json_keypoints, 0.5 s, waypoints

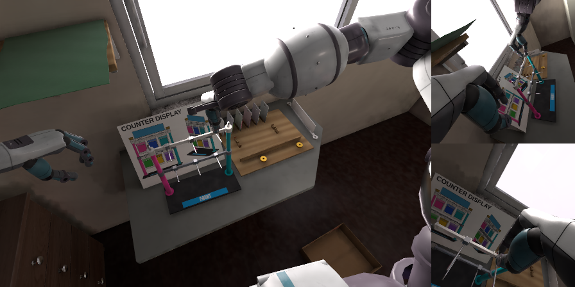R 644 204 341, 0 -1 -100, 100 8 0, 0, tips 21 42 154, 24 70 156, 8 55 80. L 508 584 418, 15 -14 -98, -69 70 -21, 24, tips 21 -35 153, 30 -80 155, 6 -80 155. Base. Camera 132 279 865, 63 -9 -77, -21 -98 -5
{"right": {"points": [644.3, 204.8, 460.6, 633.9, 203.1, 340.6, 653.9, 204.8, 340.5], "thumb": [21.3, 42.0, 153.6], "index": [24.2, 70.1, 155.7], "middle": [8.4, 54.8, 79.6]}, "left": {"points": [490.0, 600.7, 535.9, 492.7, 599.3, 413.9, 523.4, 568.4, 423.0], "thumb": [21.5, -35.3, 153.3], "index": [30.0, -80.4, 154.8], "middle": [6.2, -80.0, 154.7]}, "base": [0.0, 0.0, 0.000]}

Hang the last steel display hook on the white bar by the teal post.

{"right": {"points": [642.6, 205.5, 458.0, 635.5, 203.9, 337.8, 655.5, 204.8, 338.2], "thumb": [22.5, 50.4, 151.5], "index": [26.1, 61.4, 152.6], "middle": [8.3, 54.8, 79.5]}, "left": {"points": [490.0, 600.8, 536.0, 492.6, 599.6, 414.0, 523.4, 568.5, 423.2], "thumb": [21.8, -35.1, 153.0], "index": [30.0, -80.6, 154.8], "middle": [6.3, -79.9, 154.7]}, "base": [0.0, -0.1, 0.000]}
